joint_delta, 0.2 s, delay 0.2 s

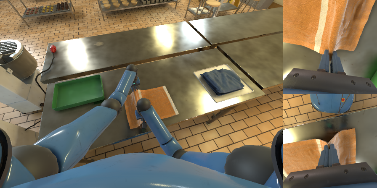R joints -34 2 106 0 -106 18, 389 -8 85, 3 1 -100, -27 96 0, 5. L joints -15 41 46 0 -88 31, 642 62 83, 0 -1 -100, -27 96 -1, 11. Torso joints 842. Base. Head 0 57. Camera 100 0 855, 54 0 -84, 0 -100 0

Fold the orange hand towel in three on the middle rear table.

R513546470502484454495 L525542448500510507495 B500500500 E500500
